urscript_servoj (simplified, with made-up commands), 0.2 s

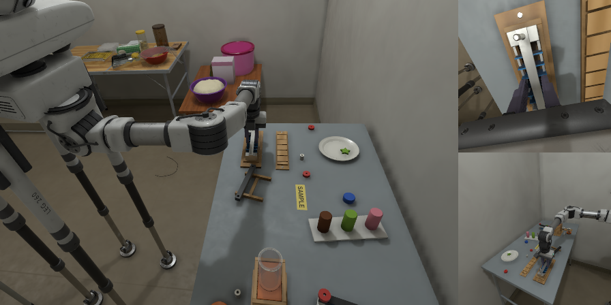R joints -3 94 -101 93 -87 80 -7, 597 407 50, 0 -1 -100, 98 21 0, 25. Torso joints 623. Base. Camera 859 -423 736, -31 69 -65, 94 34 -9
servoj([-0.0545, 1.6356, -1.7599, 1.6266, -1.5121, 1.3888, -0.1159])
rq_move(197)
set_torso([0.623])
set_base([0.000, 0.000, 0.0000])

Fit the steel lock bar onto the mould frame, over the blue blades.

servoj([-0.0560, 1.6331, -1.7623, 1.6226, -1.5123, 1.3887, -0.1177])
set_base([0.000, 0.000, -0.0002])
